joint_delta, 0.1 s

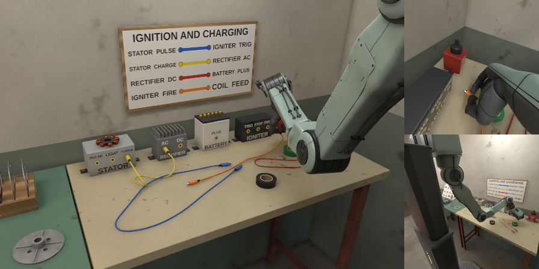R joints 22 23 82 -27 -81 81, 655 -311 44, 33 5 -94, -12 -99 -9, 0, tips 22 43 127, 25 67 130, 8 54 75, -13 52 68. Torso joints 675. Base. Camera -187 502 562, 79 -45 -42, -49 -87 1

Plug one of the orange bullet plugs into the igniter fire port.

R493556418493478448500t505522488i505478484m500500500r500500500 B500500500
